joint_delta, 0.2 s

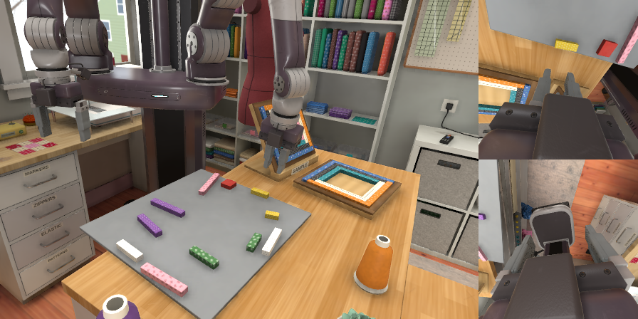R joints -18 7 37 111 0 25 18, 332 -104 861, 0 0 -100, 0 -100 0, 94. L joints 48 28 31 106 -10 26 -59, 237 410 794, -16 -8 -98, -35 -93 13, 28. Torso joints 639. Base. Camera 967 407 1130, -90 -11 -41, -15 99 5

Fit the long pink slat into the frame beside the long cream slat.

R500500500500501500498500 L406462543550492440641500
